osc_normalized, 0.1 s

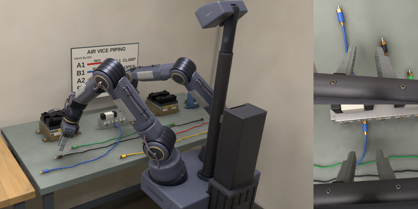R 556 64 148, 36 0 -93, 0 -100 0, 32. L 436 455 91, 12 32 -94, 95 -33 0, 32. Base. Camera -858 959 861, 73 -57 -38, -59 -80 7

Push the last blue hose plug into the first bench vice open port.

[0.000, 0.000, 0.000, 0.000, 0.000, 0.000, 0.42, -0.049, 0.045, -0.003, -0.002, -0.001, 0.101, 0.42, 0.000, 0.000, 0.000]
